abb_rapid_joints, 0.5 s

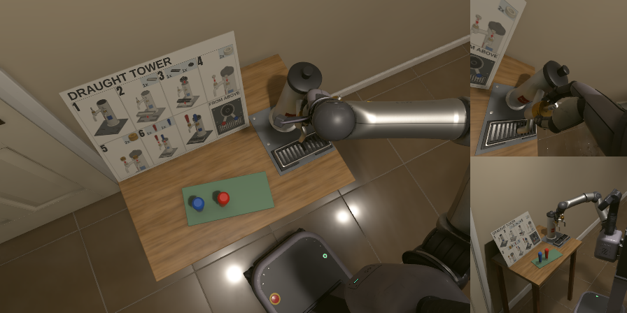R joints 146 24 54 97 -77 -90 105, 499 -100 1028, 0 1 -100, 64 -77 -1, 25, tips 12 20 104, 20 58 106, 6 58 105, -8 35 48. Torso joints 647. Base. Camera 371 255 1668, 21 -24 -95, -60 -80 7
MoveAbsJ [145.8,24.5,53.6,97.1,-77.1,-90.0,105.1], vmax, fine, tool0;
g_MoveTo 25.3;
Set_thumb [12.1,20.1,104.4];
Set_index [20.3,57.6,105.7];
Set_middle [5.5,58.5,104.9];
Set_ring [-8.3,34.9,48.2];
Set_torso [646.9];
Set_base [0.0,0.0,0.0];

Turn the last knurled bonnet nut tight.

MoveAbsJ [145.9,37.7,57.5,106.4,-84.0,-75.5,76.8], vmax, fine, tool0;
g_MoveTo 36.2;
Set_thumb [11.4,14.1,104.6];
Set_index [20.6,64.6,105.9];
Set_middle [5.5,65.5,105.2];
Set_ring [-8.2,33.8,51.2];
